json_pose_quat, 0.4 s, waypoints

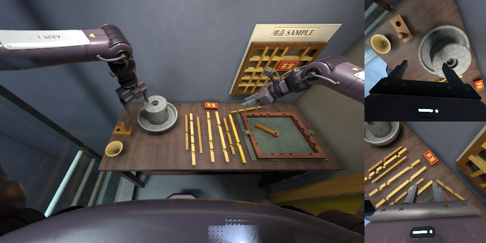R 583 -330 181, 33 47 -82, 81 -58 0, 38. L 544 207 196, 2 0 -100, 78 -62 1, 92. Base. Head 0 53. Camera 131 -2 617, 60 0 -80, 0 -100 0
{"right": {"position": [0.583, -0.330, 0.181], "rotation": [0.139, -0.848, -0.437, -0.266], "gripper": 0.038}, "left": {"position": [0.544, 0.207, 0.196], "rotation": [0.002, 0.901, 0.434, 0.008], "gripper": 0.092}, "base": [0.000, 0.000, 0.000], "head": [-0.001, 0.919]}

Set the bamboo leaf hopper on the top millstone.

{"right": {"position": [0.582, -0.329, 0.182]}, "left": {"position": [0.439, 0.305, 0.144], "rotation": [0.001, 0.876, 0.483, 0.001], "gripper": 0.110}}
